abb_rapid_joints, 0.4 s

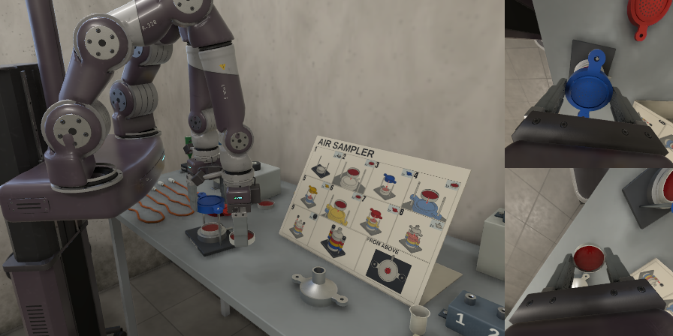R joints -12 26 27 118 -1 9 13, 352 -125 115, 1 0 -100, 0 100 0, 56. L joints -32 31 13 137 0 -1 -30, 265 59 118, -1 1 -100, 89 46 -1, 79. Torso joints 815. Base. Camera 374 -893 523, 1 95 -31, 100 -2 -3
T_ROB_R: MoveAbsJ [-12.4,25.7,26.9,117.8,-0.8,9.2,13.3], vmax, fine, tool0;
T_ROB_R: g_MoveTo 55.8;
T_ROB_L: MoveAbsJ [-32.4,31.1,13.3,137.5,0.2,-1.3,-30.2], vmax, fine, tool0;
T_ROB_L: g_MoveTo 79.4;
Set_torso [814.9];
Set_base [0.0,0.0,0.0];

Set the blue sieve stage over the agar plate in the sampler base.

T_ROB_R: g_MoveTo 53.0;
T_ROB_L: MoveAbsJ [-32.2,38.3,17.0,133.1,-0.3,-8.0,-29.9], vmax, fine, tool0;
T_ROB_L: g_MoveTo 71.5;
Set_base [0.0,-0.1,0.0];
